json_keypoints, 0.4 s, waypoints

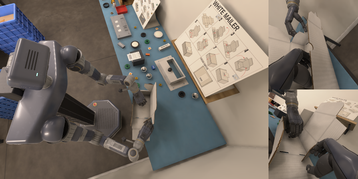R 528 -162 841, 25 52 -82, 49 66 57, 36, tips 15 22 124, 20 72 125, 4 73 125, -12 73 122, -27 75 109. L 499 38 819, 31 12 -94, -27 96 3, 30, tips 15 -24 124, 20 -67 124, 4 -70 125, -12 -71 122, -27 -73 109. Base. Camera 459 -271 1824, -1 38 -93, 100 -3 -2
{"right": {"points": [497.6, -224.0, 939.2, 514.2, -180.6, 825.1, 541.4, -143.6, 856.7], "thumb": [15.2, 21.5, 124.5], "index": [20.5, 71.8, 125.2], "middle": [3.8, 72.6, 125.1], "ring": [-12.2, 73.3, 121.6], "little": [-27.3, 75.0, 109.1]}, "left": {"points": [461.8, 23.9, 932.8, 491.8, 62.0, 820.3, 505.2, 14.3, 818.6], "thumb": [14.5, -24.0, 124.1], "index": [20.4, -67.4, 124.4], "middle": [4.2, -69.7, 124.9], "ring": [-12.1, -70.8, 121.7], "little": [-27.1, -72.8, 109.1]}, "base": [0.0, 0.0, 0.000]}

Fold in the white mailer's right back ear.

{"right": {"points": [464.2, -168.0, 943.2, 483.7, -130.1, 827.5, 517.3, -96.3, 858.1], "thumb": [15.3, 21.3, 124.5], "index": [21.6, 72.2, 125.2], "middle": [4.3, 72.1, 125.6], "ring": [-12.2, 73.2, 121.6], "little": [-27.3, 74.9, 109.5]}, "left": {"points": [462.6, 24.8, 923.3, 490.3, 66.5, 811.1, 504.5, 15.9, 808.2], "thumb": [14.7, -23.9, 124.1], "index": [22.5, -73.6, 126.5], "ring": [-12.1, -70.9, 121.6], "little": [-27.1, -72.9, 109.1]}}
